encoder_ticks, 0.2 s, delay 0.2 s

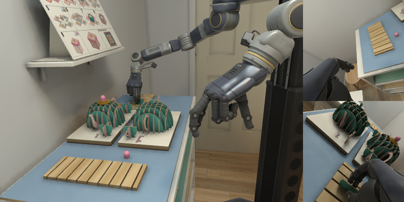R joints 74 69 -95 56 114 -72 -93, 459 -429 52, 0 1 -100, 40 92 1, 13, tips 15 33 124, 24 61 125, 7 61 125, -10 41 66, -22 39 60. L joints 93 94 -95 111 85 -47 12, 434 359 224, 0 -1 -100, -99 17 0, 96, tips 15 12 123, 24 -105 125, 6 -106 126, -10 -40 66, -21 -39 60. Torso joints 691. Base. Camera 682 744 436, -23 -92 -32, -96 26 -6
2889,2830,971,2686,3340,1225,993,13,15,33,124,24,61,125,7,61,125,-10,41,66,-22,39,60,3102,3116,968,3315,3017,1508,2179,96,15,12,123,24,-105,125,6,-106,126,-10,-40,66,-21,-39,60,691,0,0,2048

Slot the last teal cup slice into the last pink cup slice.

2888,2827,970,2685,3339,1228,992,13,15,33,124,24,61,125,6,61,125,-10,41,67,-22,39,60,3102,3116,968,3315,3017,1509,2179,96,15,13,123,24,-106,125,6,-106,126,-10,-40,66,-20,-39,60,691,0,0,2048
